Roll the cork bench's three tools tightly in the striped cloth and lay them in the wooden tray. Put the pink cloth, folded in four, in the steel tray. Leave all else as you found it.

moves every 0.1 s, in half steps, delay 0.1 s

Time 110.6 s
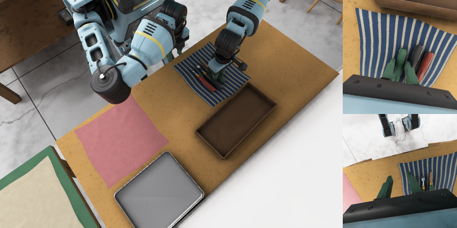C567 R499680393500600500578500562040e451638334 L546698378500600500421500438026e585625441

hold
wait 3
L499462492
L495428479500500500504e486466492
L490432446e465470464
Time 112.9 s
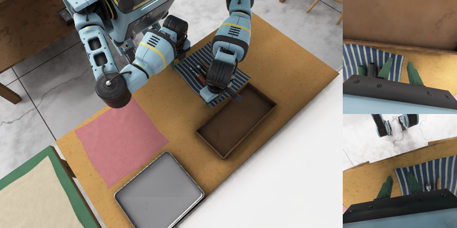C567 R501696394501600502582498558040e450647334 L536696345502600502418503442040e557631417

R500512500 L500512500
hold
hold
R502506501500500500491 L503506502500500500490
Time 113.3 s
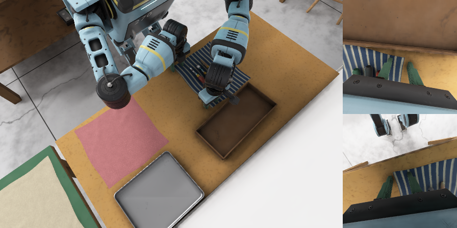C567 R501700394502600502582497558039e449649334 L536699345502600501418502443040e557633417

R505506504500502500481 L506506505500500500480
R508506506 L508506506
R508506503499500502490 L506506505502500501490
R508506503499498502490 L509506504
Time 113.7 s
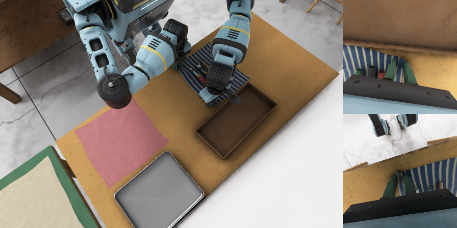C567 R502700395503600502582497557020e450649334 L537699346502600501418502443020e559632418

R508506503499500502494 L506506505502500501495
R508506503499500502495 L510506507500500500495
R506506505 L511508506
R508506506 L511506506
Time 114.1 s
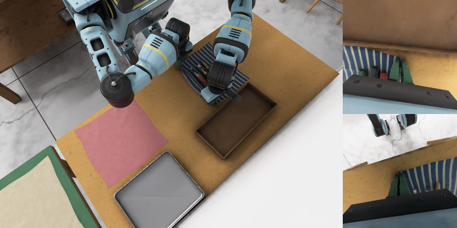C567 R504699396502600502582497557003e453649335 L538699347502600501418502443007e560632418

R508504506 L511504506
R511492506 L511494508502500501500e512488511
R512478507499500502500 L513480509500500503500e514482511
R513466509498500503500 L513466509e517478515
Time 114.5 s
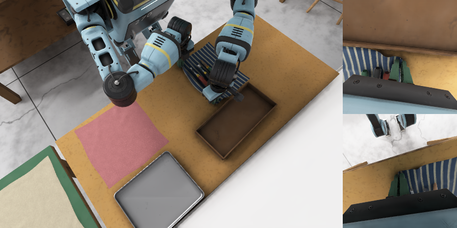C567 R505699397502600501582498558003e455649336 L540699348502600501418502443007e562631420

R511466508 L510466510498500503500e518480513
R506480505499500502500 L505480506
hold
hold
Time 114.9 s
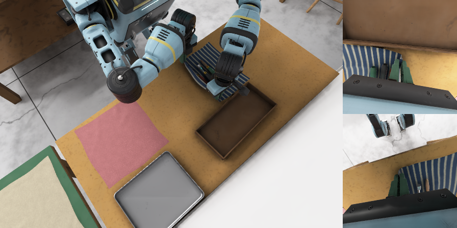C567 R508693398500600500582500558003e459645338 L542693350500600500418500443007e566628422

hold
R514490511 L514488511
R532478521 L532478521
R541482528 L543480526
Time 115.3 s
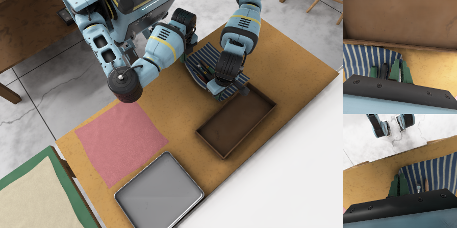C567 R509692399500600500582500558003e461645338 L543692351500600500418500443007e567627423

R541494528 L543494529
R540506527 L539506528
R537516525 L537516527e528500526
R533524522 L534524525
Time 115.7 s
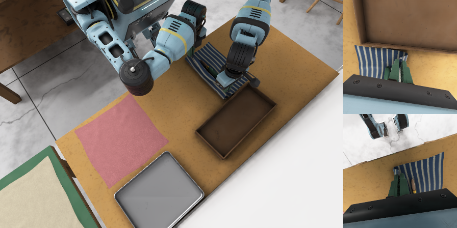C567 R517690405500600500582500558003e470644344 L552690357500600500418500443007e574626430

R530524520500500500509 L530524520500500500505
R521516515 L519518514
R513506509500500500507 L514506508500500500506
R519500514 L518498513
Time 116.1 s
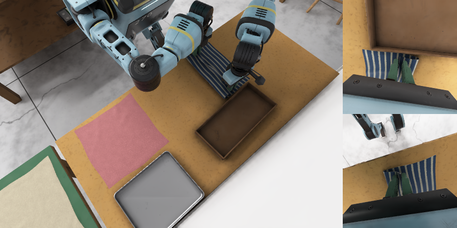C567 R524695409499600500582500558012e475646349 L558695361500600500418500443012e579627434

R529498521501500498506e527490525 L529496521500500500506
R535496526 L538496526
R537490525498500499504 L538492526500500500503
R533460527e520494520 L533462522e515476526
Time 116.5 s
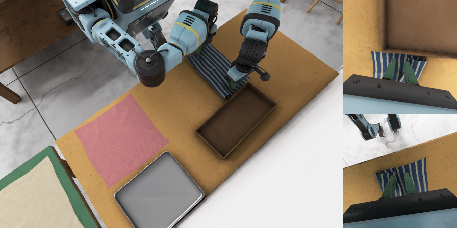C567 R529694413500600500582500558024e480645353 L564694365500600500418500443024e583627439

R532430531500500500512e532462534 L536432519501500498513e512460524
R539430548e540450550 L549430524e513466532
R545450560 L563450526e518480536
R531476543 L546476519
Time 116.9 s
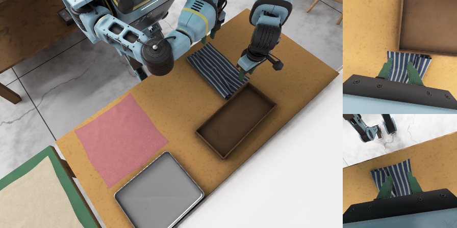C567 R537683421500600500582500558040e488638362 L572683370501600500418501443040e586621445

R512492514 L516492505
hold
L498500499
hold
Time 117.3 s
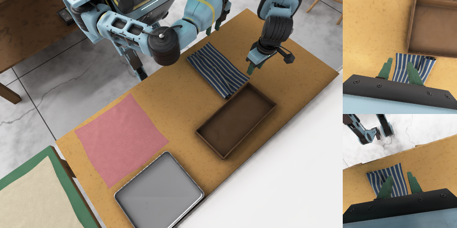C567 R541680426500600500582500558040e491636367 L578680372500600500418500443040e588620448

hold
hold
L500500500
L502500501
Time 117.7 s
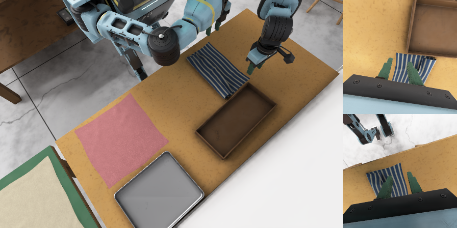C567 R541680426500600500582500558040e491636367 L578680372500600500418500443040e588620448

hold
hold
hold
R499542494499502502500 L492542511498500503500
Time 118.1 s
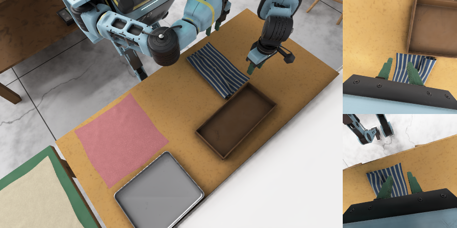C567 R541680426500600500582500558040e491636367 L579680372500600500418500443040e588620448

R498582489498502503500 L485582521498502503500
R500592490 L487592521499502504500e516540512
R500572493499500502500 L493570510e506528505
R498548496 L496548505e503520502
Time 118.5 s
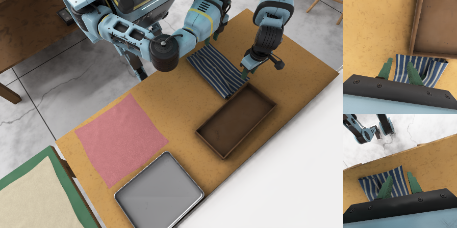C567 R541695424498600499582502557040e491643366 L576695376498600499418498443040e591626450

R498528499 L498528503e501514498
R502512501 L500512500e500504500
hold
hold
